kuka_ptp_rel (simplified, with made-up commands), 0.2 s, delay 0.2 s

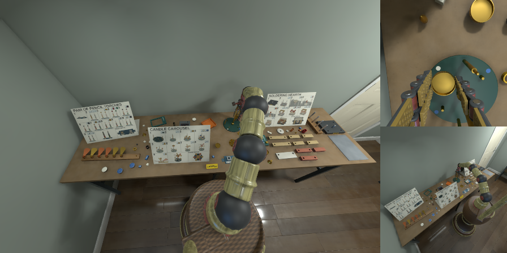R joints 42 57 18 46 0 59 62, 621 -531 65, 0 1 -100, -97 25 1, 40. Torso joints 273. Base. Camera 50 156 938, 57 -22 -79, -36 -93 0

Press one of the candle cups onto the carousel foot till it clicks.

PTP_REL {A1 0.03, A2 0.03, A3 0.32, A4 0.24, A5 0.00, A6 -0.59, A7 -0.04}
GRIP(31.3)
